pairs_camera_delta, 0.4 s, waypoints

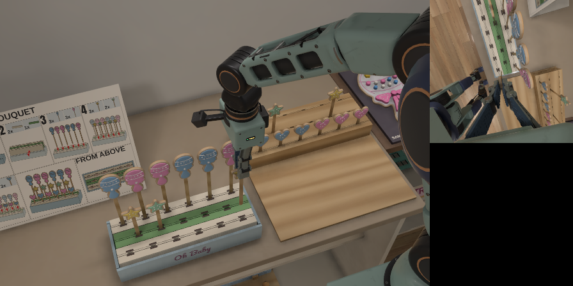R 58 54 1055, 4 64 77, -32 -72 62, 7. Base. Camera 1095, -3 -65 -76

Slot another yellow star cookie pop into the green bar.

position x=-132 y=+28 z=+2 rotation rx=-0.2 ry=-0.4 rz=+0.3 grip=-2 | base forward=+0 left=+0 turn_left=+0.0
